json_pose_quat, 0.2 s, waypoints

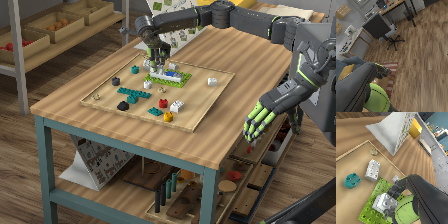R 462 -543 56, -10 8 -99, -56 -83 0, 26, tips 15 26 124, 24 66 125, 6 67 125, -10 42 56, -22 41 51. L 358 354 293, 0 0 -100, -100 0 0, 96, tips 15 12 123, 21 -106 124, 4 -106 125, -13 -107 122, -28 -104 102. Base. Camera 817 1325 912, -19 -85 -49, -98 19 4
{"right": {"position": [0.462, -0.543, 0.056], "rotation": [0.021, -0.954, 0.292, 0.061], "gripper": 0.026, "thumb": [0.015, 0.026, 0.124], "index": [0.024, 0.066, 0.125], "middle": [0.006, 0.067, 0.125], "ring": [-0.010, 0.042, 0.056], "little": [-0.022, 0.041, 0.051]}, "left": {"position": [0.358, 0.354, 0.293], "rotation": [0.001, 0.708, -0.706, 0.001], "gripper": 0.096, "thumb": [0.015, 0.012, 0.123], "index": [0.021, -0.106, 0.124], "middle": [0.004, -0.106, 0.125], "ring": [-0.013, -0.107, 0.122], "little": [-0.028, -0.104, 0.102]}, "base": [0.000, 0.000, 0.000]}

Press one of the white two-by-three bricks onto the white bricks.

{"right": {"position": [0.461, -0.542, 0.051], "rotation": [0.021, -0.954, 0.291, 0.061], "gripper": 0.011, "thumb": [0.018, 0.057, 0.113], "index": [0.022, 0.050, 0.120], "middle": [0.005, 0.053, 0.119], "ring": [-0.011, 0.042, 0.056], "little": [-0.021, 0.041, 0.051]}, "left": {"position": [0.357, 0.354, 0.293]}}
